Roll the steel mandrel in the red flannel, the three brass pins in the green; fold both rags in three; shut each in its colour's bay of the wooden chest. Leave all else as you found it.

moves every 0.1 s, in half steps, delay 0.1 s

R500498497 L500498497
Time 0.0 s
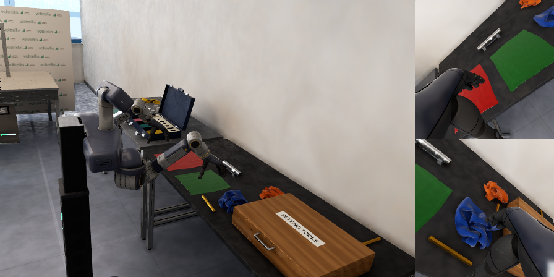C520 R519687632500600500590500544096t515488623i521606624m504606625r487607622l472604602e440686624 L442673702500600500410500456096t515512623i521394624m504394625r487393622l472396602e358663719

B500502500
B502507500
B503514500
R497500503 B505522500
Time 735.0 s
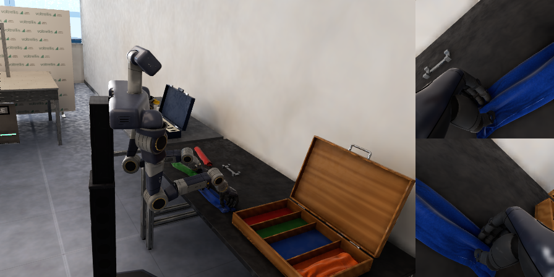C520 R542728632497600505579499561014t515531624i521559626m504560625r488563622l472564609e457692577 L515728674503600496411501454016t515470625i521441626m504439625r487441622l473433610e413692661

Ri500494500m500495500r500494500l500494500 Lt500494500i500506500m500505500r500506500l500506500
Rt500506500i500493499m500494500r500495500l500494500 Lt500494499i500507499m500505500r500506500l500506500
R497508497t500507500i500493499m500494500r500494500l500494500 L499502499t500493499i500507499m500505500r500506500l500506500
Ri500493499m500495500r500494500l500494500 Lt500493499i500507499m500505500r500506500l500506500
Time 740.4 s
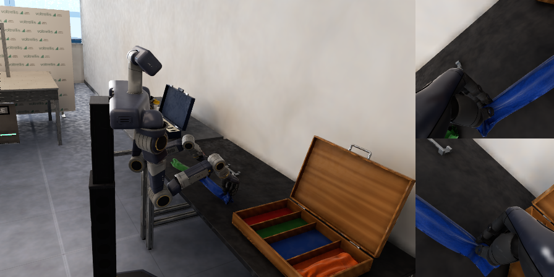C520 R542707631497600505581499559000t515536625i521551626m504551625r488547622l472549610e461690582 L516707674503600495410501457000t515464625i521449626m504449625r487453621l472450610e422693670

R493482496500516500500 L516480509500518500500
R487486497500518500500 L520486510500520500500
R487488497500520500500 L522488511500520500500
R486488495500520500500 L522490511500520500500
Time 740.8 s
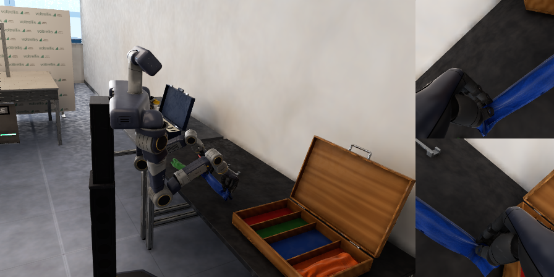C520 R540703631498600505588499547000t515536625i521551626m504551625r488547622l472549610e460691582 L520703676502600495405500469000t515464625i521449626m504449625r487453621l472450610e428692675

R486488495500520500500 L522488511500520500500
R487488497500520500500 L520486510501518499500
R489488498497520500500 L520486507501518499500
R487488497497520500500 L522488506500520500500
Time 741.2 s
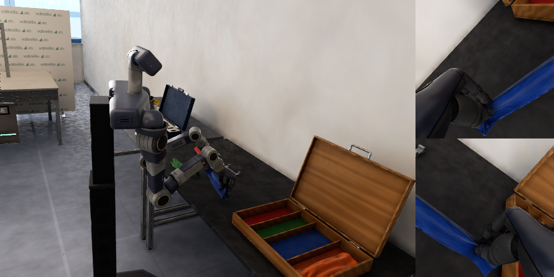C520 R538701630499600505594499533000t515536625i521551626m504551625r488547622l472549610e459691582 L525701678501600495401500484000t515464625i521449626m504449625r487453621l472450610e434691680

R487486499500520500500 L522486506500520500500
R487486499500518500500 L520486505499520499500
R489488501500516500500 L516488503499516499500
R492492500500512500500 L511492502500510500500
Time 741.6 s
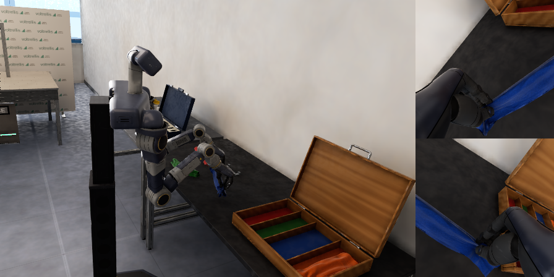C520 R535698630499600505598500519000t515536625i521551626m504551625r488547622l472549610e458691583 L530698680500600494400500499000t515464625i521449626m504449625r487453621l472450610e439689686

L504496501500506500500
hold
L499498499
hold
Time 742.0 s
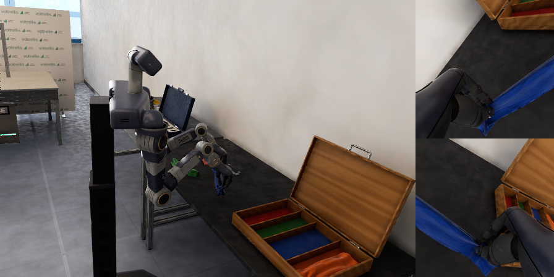C520 R535698631500600505599500515000t515536625i521551626m504551625r488547622l472549610e458691584 L531698680500600494400500503000t515464625i521449626m504449625r487453621l472450610e440688687

hold
hold
R497500497
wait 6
B501500499
B504500493
B510501483
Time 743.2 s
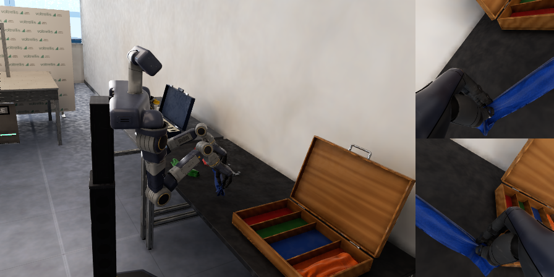C520 R535698630500600505599500515000t515536625i521551626m504551625r488547622l472549610e459691583 L532697680500600494400500503000t515464625i521449626m504449625r487453621l472450610e442688687

B518501472
B524501461
B529501452
B534501444
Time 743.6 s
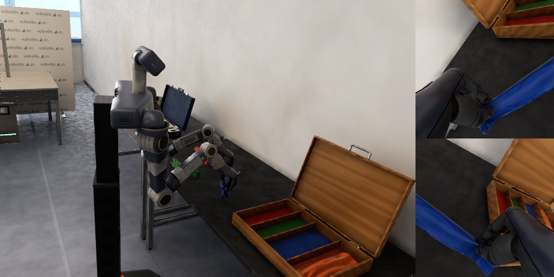C520 R544698621500600505600499505000t515536625i521551626m504551625r488547622l472549610e465691582 L546697671500600494401501513000t516464625i521449626m504449625r487453621l472450610e460688687

B539501437
B543501431
B545501426
B546500424
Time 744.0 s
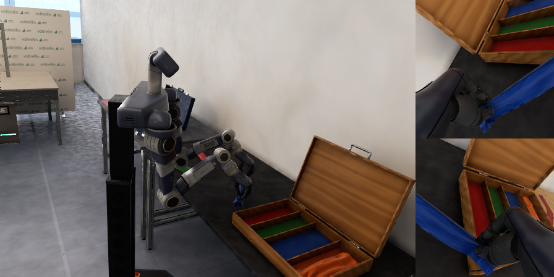C520 R561698601501600505599500485000t515536625i521551626m504551625r488547622l472549610e475691578 L573697649499600494405501532000t516464625i521449626m504449625r487453621l472450610e492688681

B547500423
B548500423
B546501424
B544501427
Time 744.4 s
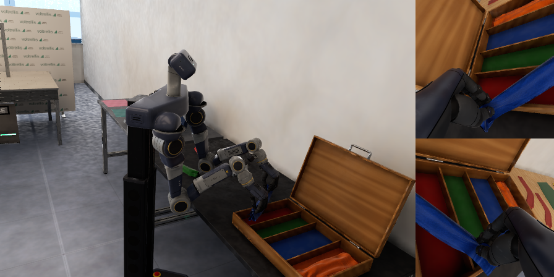C520 R575698572502600504593500462000t514536625i521551626m504551625r488547622l472549610e486691570 L598698616497600495416500554000t516464625i521449626m504449625r487453621l472450610e527688666

B541501433
B537500439
B533501446
B528501455
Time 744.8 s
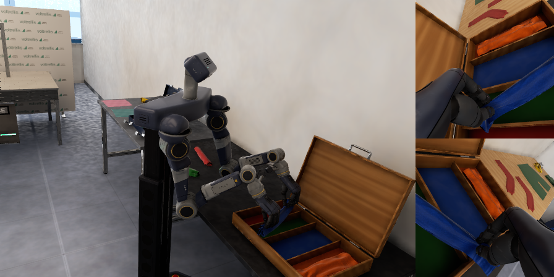C520 R581698546503600504583500444000t514537625i522551626m504551625r488547622l472549610e493691562 L612698585496600496428500569000t516464625i520448626m504449625r487453621l472450610e551688649

B521501465
B515501475
B509501486
hold
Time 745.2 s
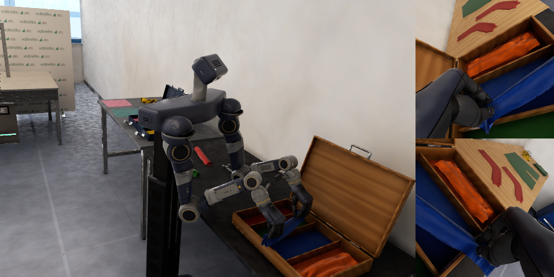C520 R582698533503600504577500437000t514537625i522551626m504551625r488547622l472549610e496691558 L617698568496600496435500576000t516464625i520448626m504449625r487453621l472450610e561688640

hold
B500500500
hold
hold
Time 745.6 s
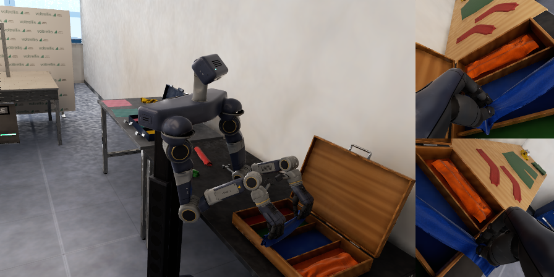C520 R581697533504600503577499436000t514537625i522551626m504551625r488547622l472549610e496691558 L616697568496600496435501576000t516464625i520448626m504449625r487453621l472450610e561688640

hold
hold
hold
R503498503501502501500 L507498498501504501500
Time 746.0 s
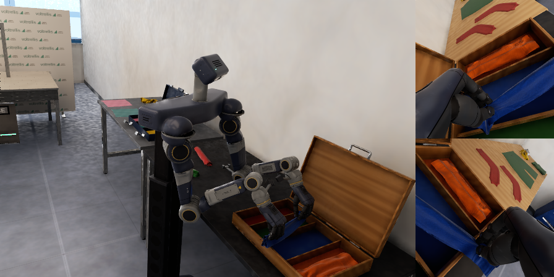C520 R582698532503600504577500436000t514537625i522551626m504551625r488547622l472549610e496691558 L617698568496600496435500576000t516464625i520448626m504449625r487453621l472450610e561688640

R512498505503506503500 L520498496503506503500
R523500507504510504500 L535500494504510504500
R530500508506514505500 L545502492506514505500
R530500508506514505500 L546500490506514505500
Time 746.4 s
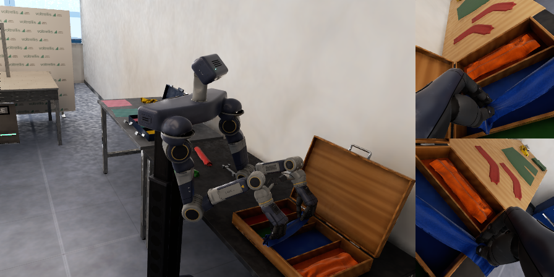C520 R586698533501600506573503432000t514537625i522551626m504551625r488547622l472549610e503688560 L623698566493600499440497580000t516464625i520448626m504449625r487453621l472450610e570684638

R530500508506514505500 L546500490506514505500
R530500508507514504500 L548500489507514504500
R530502508509514505500 L547502486507512504500
R533506508509514505500 L549504484509512505500
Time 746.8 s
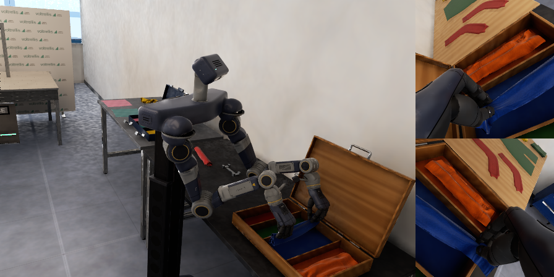C520 R593698536498599512565510425000t514537625i522550626m504551625r488547622l472549610e512684562 L634698564489599506450489586000t516464625i520449626m504449625r487453621l472450610e582677635

R533508508509514505500 L550508486509514505500
R527512506509514505500 L539510489509514505500
R517516505510512506500 L526514491509512505500
R507522501513508506500 L512520495512506505500
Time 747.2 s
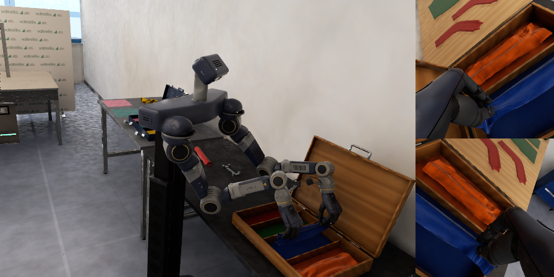C520 R600701537495598519556519420000t514537625i522550626m504551625r488547622l472549610e519680563 L643701562485598514460481589000t516464625i520449626m504449625r487453621l472450610e591668629

R501530499515502508500 L503530497516502506500
R500542497515500508500 L500542500516500506500
R500550497515500508500 L501548499515500508500
R499544499513500506500 L499544499513500506500
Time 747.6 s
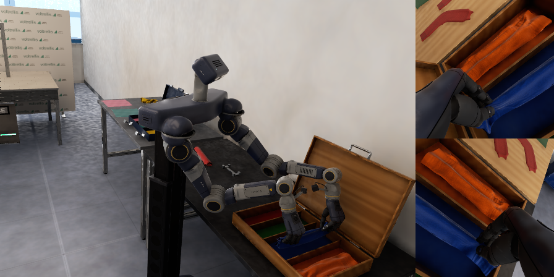C520 R601709538489595530553531421000t514537625i522550626m504551625r488547622l472549610e521679562 L645709562480595525463469587000t516464625i520449626m504450625r487453621l472450610e593664624

R499532499510500504500 L499532499509500502500
R497516497 L497516500
R494504500 L497502500500500500500
hold
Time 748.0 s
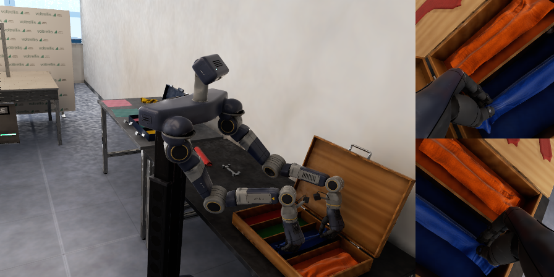C520 R601715538487592536552537423000t514537625i522550626m504551625r488547622l472549610e521679561 L645715561477593530464463586000t516464625i520449626m504450625r487453621l472450610e593663622

R497498500
hold
hold
hold
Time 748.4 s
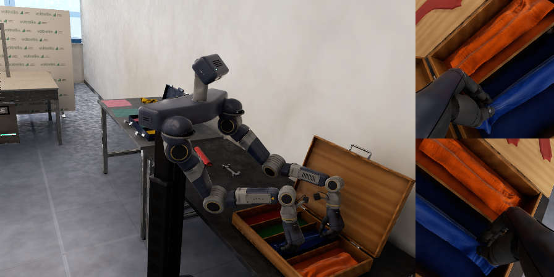C520 R601715538487593536552537423000t514537625i522550626m504551625r488547622l472549610e521679561 L645715561477593530464463586000t516464625i520449626m504450625r487453621l472450610e593663622

hold
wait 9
R499502499 L497500500
R499506499 L497504500
R497508497 L499508499
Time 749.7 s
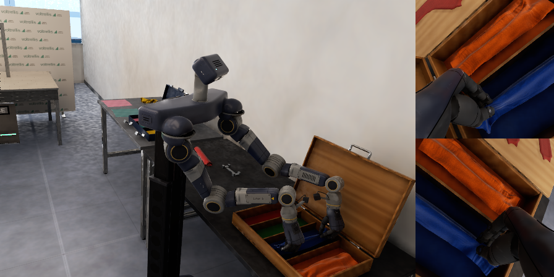C520 R601715538487593536552537423000t514537625i522550626m504551625r488547622l472549610e521679561 L645715561477593530464463586000t516464625i520449626m504450625r487453621l472450610e593663622

R497508497 L499510499
R497508497499498501500 L499508499
R497510500 L496508502
R496510502 L495508503
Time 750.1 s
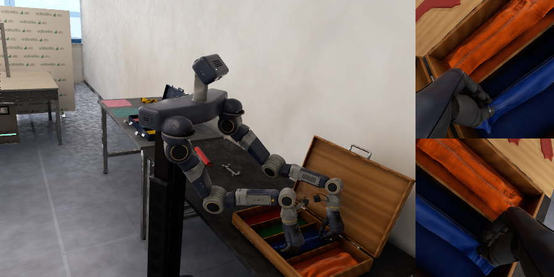C520 R601717537486593535552537423000t514537625i522550626m504551625r488547622l472549610e521679561 L645717561477593530464463586000t516464625i520449626m504450625r487453621l472450610e593663621

R493508505 L495508506
R492504509 L493504507
R492504509 L494502510
R492504509499500499500 L492502512
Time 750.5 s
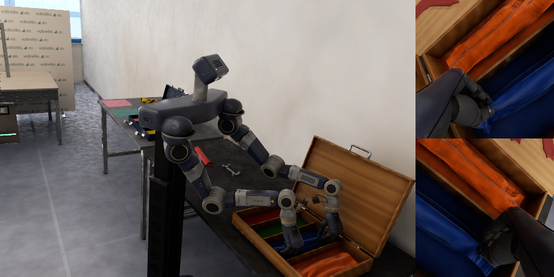C520 R601719539486593535552537423000t514537625i522550626m504551625r488547622l472549610e519680561 L644719562477593530464463586000t516464625i520449626m504450625r487453621l472450610e592665623

R492504509497500497500 L494504510499500499500
R492504509 L494504510
R492504509497500497500 L492502509497500497500
R491504508494500498500 L492504509493500496500
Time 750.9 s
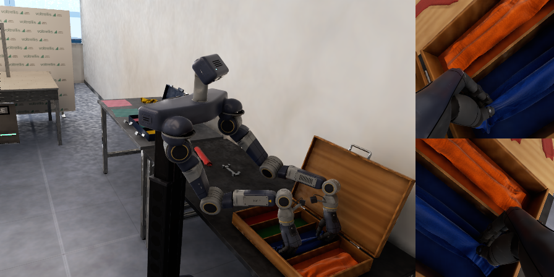C520 R600720541487593533553535423000t514537625i522550626m504551625r488547622l472549610e517682562 L643720564478593529463464586000t516464625i520449626m504450625r487453621l472450610e590667626

R492504506491500495500 L493504507490500494500
R495504506485500492500 L495504506487500494500
R496504504484500491500 L495504506485500492500
R495504503485500492500 L496502504484500491500
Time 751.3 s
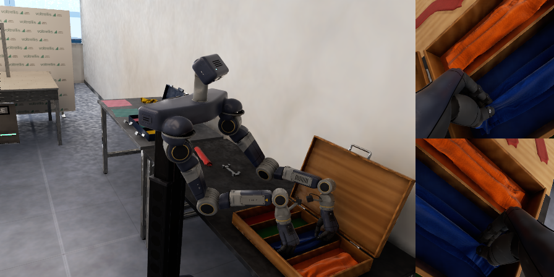C520 R599722542491596525554525420000t514537625i522550626m504551625r488547622l472549610e512684563 L643722566482596521462474589000t516464625i520449626m504450625r487453621l472450610e586673630

R495504503485500492500 L497502503485500492500e483518522
R496502502485500492500 L496504502485500492500
R496502502484500491500 L496504502485500492500
R496502502485500490500 L497502503485500492500
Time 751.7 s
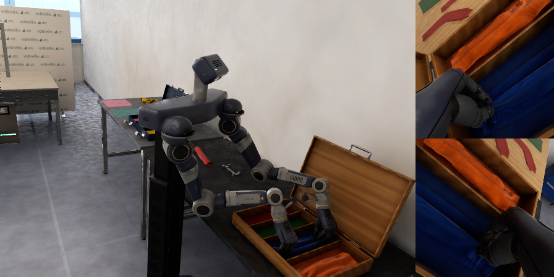C520 R599722542497599514555513418000t514537625i522550626m504551625r488547622l472549610e508686563 L642723566488599509461487591000t516464625i520448626m504450625r487453621l472450610e581678635

R496502502488500492500 L496500502488500492500
R496502502491500495500 L496500502490500494500
hold
hold
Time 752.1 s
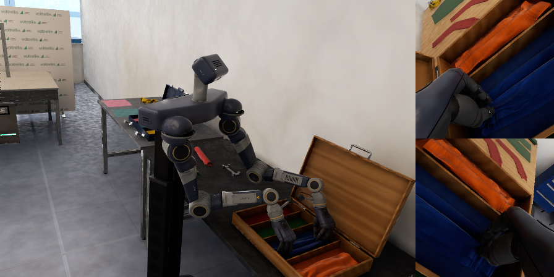C520 R599723542503600505556503417000t514537625i522550626m504551625r488547622l472549610e505687563 L642723566493600501460497592000t516464625i520448626m504450625r487453621l472450610e577680637

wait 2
L497500500
R497502500
hold
L499502499
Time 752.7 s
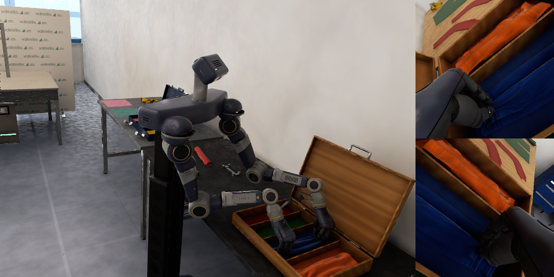C520 R599723542503600506556503417000t514537625i522550626m504551625r488547622l472549610e505687563 L642723566493600501460497592000t516464625i520448626m504450625r487453621l472450610e577680637

hold
R497502497
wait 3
Rt503519493i499494498m500499499r499505500l499505500 Lt501481493i500510496m500501499r500496501l499496500
Rt502502498i500508500m500511500r499512501l497515501 Lt499498498i501494500m500489501r499486502l498485501
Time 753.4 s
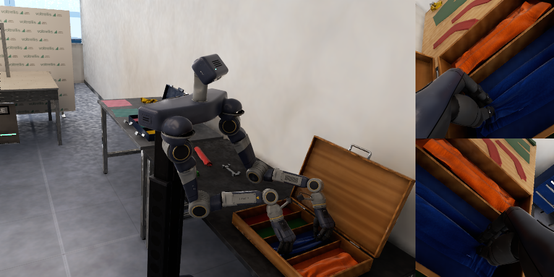C520 R599723542502600506556503417000t514537625i522550626m504551625r487548622l472549610e505687563 L642723566493600501460497592000t517464625i521448626m504449625r487452621l472450610e577680637

Rt501486500i500521500m500517501r499522501l499525501 Lt498514499i500481499m500480501r498473502l499477501
Rt501481500i499520500m500520500r500522500l501521500 L497500500t498518500i499481500r500482500l501480500
Rt500481500i499518498m500516500r501515499l502513499 Lt499518501i499484499m500487500r502490499l502490499
Rt500491500i499514498m500513500r501510499l502506498 Lt500508500i500492499m500492499r502493498l502494498
